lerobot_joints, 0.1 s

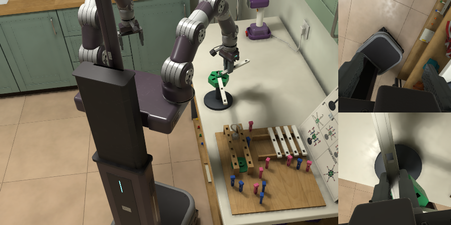R joints 10 41 21 86 1 31 21, 490 -267 174, 1 1 -100, -53 -85 -1, 17. L joints 5 19 18 110 0 33 35, 413 220 273, 0 0 -100, 64 -77 0, 94. Torso joints 826. Base. Camera -1031 -707 1363, 65 34 -68, 40 -91 -7
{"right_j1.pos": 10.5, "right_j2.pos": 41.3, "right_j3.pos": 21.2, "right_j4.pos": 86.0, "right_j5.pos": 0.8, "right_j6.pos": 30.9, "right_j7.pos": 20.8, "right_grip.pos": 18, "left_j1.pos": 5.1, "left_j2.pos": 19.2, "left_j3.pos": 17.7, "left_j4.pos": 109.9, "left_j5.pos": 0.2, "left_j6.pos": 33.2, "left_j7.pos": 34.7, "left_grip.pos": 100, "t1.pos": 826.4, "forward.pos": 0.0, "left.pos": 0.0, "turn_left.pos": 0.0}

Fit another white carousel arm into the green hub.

{"right_j1.pos": 10.5, "right_j2.pos": 41.3, "right_j3.pos": 21.1, "right_j4.pos": 86.0, "right_j5.pos": 0.8, "right_j6.pos": 30.9, "right_j7.pos": 20.9, "right_grip.pos": 0, "left_j1.pos": 5.1, "left_j2.pos": 19.2, "left_j3.pos": 17.7, "left_j4.pos": 109.9, "left_j5.pos": 0.2, "left_j6.pos": 33.2, "left_j7.pos": 34.7, "left_grip.pos": 100, "t1.pos": 826.4, "forward.pos": 0.0, "left.pos": 0.0, "turn_left.pos": 0.0}
